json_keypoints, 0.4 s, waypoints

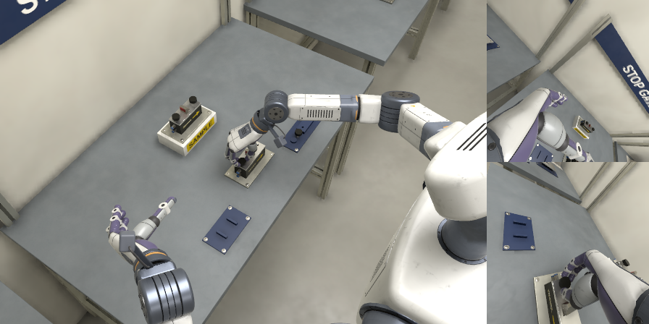R 604 -229 77, -1 -1 -100, 67 74 -1, 15, tips 11 31 123, 23 62 125, 5 61 124, -10 40 61, -21 39 55. L 555 181 443, 40 -88 -25, -79 -47 39, 96, tips 15 12 123, 21 -106 124, 4 -106 125, -13 -107 122, -28 -104 102. Camera 168 422 1175, 32 -48 -82, -84 -55 0
{"right": {"points": [605.3, -227.9, 196.9, 592.5, -241.7, 77.1, 616.0, -215.7, 76.8], "thumb": [11.1, 31.1, 123.3], "index": [23.5, 61.6, 125.1], "middle": [5.5, 60.7, 123.6], "ring": [-9.8, 40.0, 61.1], "little": [-20.7, 39.4, 55.1]}, "left": {"points": [506.4, 286.8, 472.3, 508.7, 153.7, 465.3, 600.4, 208.2, 419.9], "thumb": [15.0, 12.0, 123.1], "index": [21.1, -105.6, 124.2], "middle": [4.0, -106.2, 125.3], "ring": [-12.6, -106.9, 121.5], "little": [-28.2, -104.4, 102.2]}}

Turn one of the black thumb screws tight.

{"right": {"points": [604.6, -226.6, 198.0, 593.9, -227.2, 78.1, 614.4, -226.7, 78.0], "thumb": [19.4, 47.8, 118.5], "index": [22.1, 52.5, 122.2], "middle": [6.0, 55.8, 121.9], "ring": [-9.8, 41.0, 57.5], "little": [-21.1, 40.4, 52.0]}, "left": {"points": [505.7, 287.6, 472.1, 508.0, 154.5, 465.2, 599.8, 209.0, 419.8]}}
